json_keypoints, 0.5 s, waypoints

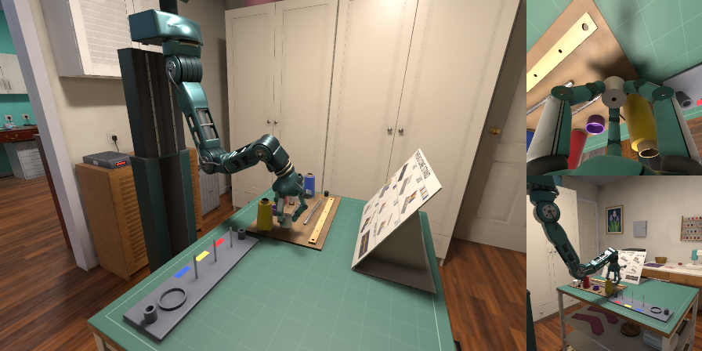R 523 -22 63, -2 0 -100, -84 -54 2, 32, tips 0 -24 151, 21 12 152, -21 12 151. Base. Camera 838 -670 452, -50 80 -32, 85 53 0
{"arm": {"points": [525.9, -22.4, 182.8, 545.1, -7.8, 62.4, 501.2, -36.0, 63.2], "thumb": [0.0, -24.4, 151.5], "index": [20.9, 12.1, 151.5], "middle": [-21.3, 12.3, 151.2]}, "base": [0.0, 0.0, 0.000]}

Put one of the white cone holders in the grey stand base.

{"arm": {"points": [523.8, -116.7, 222.8, 540.6, -109.6, 102.7, 505.8, -122.8, 102.9], "thumb": [0.0, -13.4, 147.0], "index": [6.9, 4.0, 145.3], "middle": [-7.4, 4.4, 145.0]}}
